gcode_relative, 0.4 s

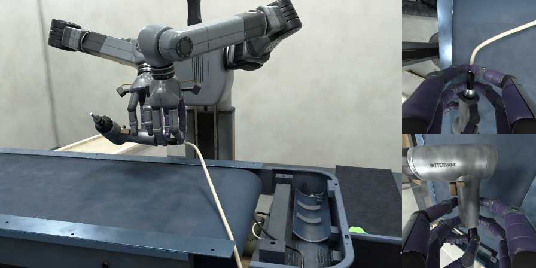R 648 57 333, 51 17 -84, -84 -12 -53, 37, tips 23 -28 175, 22 28 175, -22 24 175, -22 -25 175. L 644 139 327, -26 0 -97, 96 13 -26, 0, tips 22 10 172, 22 -5 174, -22 -13 174, -22 19 175. Camera 1568 538 582, -92 -32 -24, -32 95 -3

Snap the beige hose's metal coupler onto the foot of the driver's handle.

T1 G91 G1 X0.0 Y0.0 Z0.0 A0.0 B0.0 C0.0 S21.6
T2 G91 G1 X0.5 Y-3.8 Z-0.5
